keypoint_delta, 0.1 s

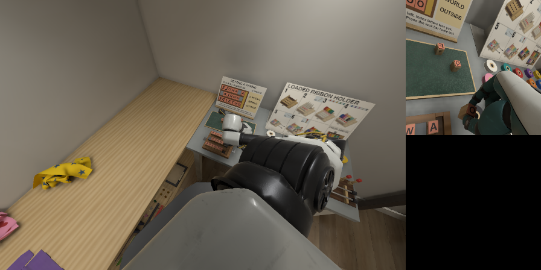R 207 648 437, 0 100 0, 87 0 49, 5, tips 15 33 124, 16 63 125, 6 45 62, -10 43 56, -22 42 51. Base. Head -44 55. Camera 737, 0 82 57, 100 0 0

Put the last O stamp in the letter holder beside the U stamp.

R455503461509500499492500504t502515495i502485495m500500500r500500500l501499500 B500500500 E501500
